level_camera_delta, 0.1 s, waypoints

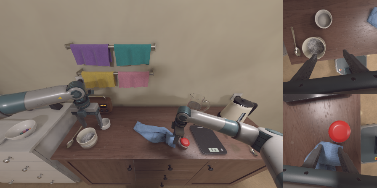R 242 657 373, 1 100 0, -27 0 -96, 56. L -299 495 366, 0 100 0, 100 0 0, 89. Base. Head 0 35. Camera 801, 0 58 82, 100 0 0

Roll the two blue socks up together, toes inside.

R500507499500500500500 L500501500500500500500 B501499500 E499500
